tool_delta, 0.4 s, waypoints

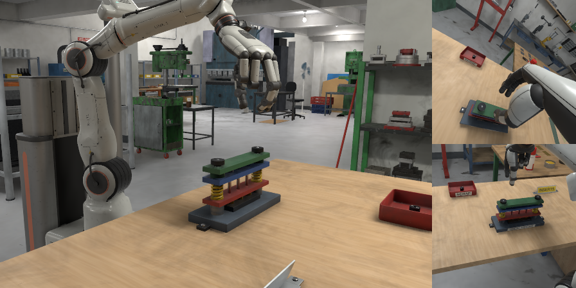R 96 73 959, -1 100 0, 67 0 -74, 48, tips 21 32 176, 33 101 178, 8 102 178, -14 57 94, -31 55 85. Base. Camera 1202, 0 19 98, 100 -1 0

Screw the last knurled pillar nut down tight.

R495501486499502476501t500500500i500499500m500501500r500500500l500500500 B500500500
